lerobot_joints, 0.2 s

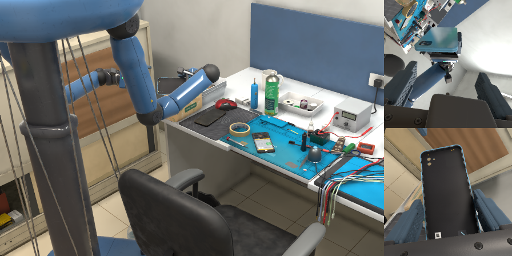R joints 37 6 102 61 -98 45, 505 -297 942, 53 68 -50, 65 5 76, 77. L joints -18 15 75 90 -73 30, 500 -147 969, -2 -100 0, 51 -1 86, 94. Torso joints 686. Base. Camera -1325 -737 1774, 85 19 -49, 19 -98 -4
{"right_j1.pos": 37.3, "right_j2.pos": 5.5, "right_j3.pos": 102.1, "right_j4.pos": 61.1, "right_j5.pos": -98.3, "right_j6.pos": 44.7, "right_grip.pos": 82, "left_j1.pos": -18.2, "left_j2.pos": 14.9, "left_j3.pos": 74.7, "left_j4.pos": 90.2, "left_j5.pos": -72.8, "left_j6.pos": 30.4, "left_grip.pos": 100, "t1.pos": 686.2, "forward.pos": 0.0, "left.pos": 0.0, "turn_left.pos": 0.0}

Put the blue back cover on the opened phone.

{"right_j1.pos": 37.1, "right_j2.pos": 5.4, "right_j3.pos": 102.0, "right_j4.pos": 61.7, "right_j5.pos": -97.7, "right_j6.pos": 43.9, "right_grip.pos": 80, "left_j1.pos": -20.0, "left_j2.pos": 13.9, "left_j3.pos": 69.6, "left_j4.pos": 93.0, "left_j5.pos": -65.3, "left_j6.pos": 32.1, "left_grip.pos": 100, "t1.pos": 686.3, "forward.pos": -0.1, "left.pos": 0.0, "turn_left.pos": 0.0}
